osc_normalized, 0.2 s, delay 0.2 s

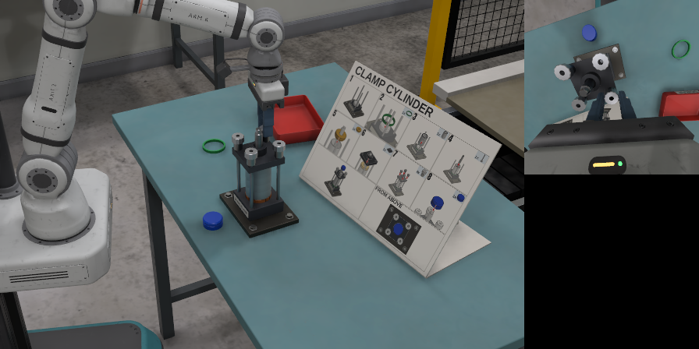R 533 -55 192, 0 0 -100, -14 99 0, 26. Camera 336 -1386 1027, 12 81 -58, 99 -14 0

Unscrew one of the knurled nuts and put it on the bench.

[0.000, -0.001, -0.002, 0.001, 0.001, 0.330, 0.72]
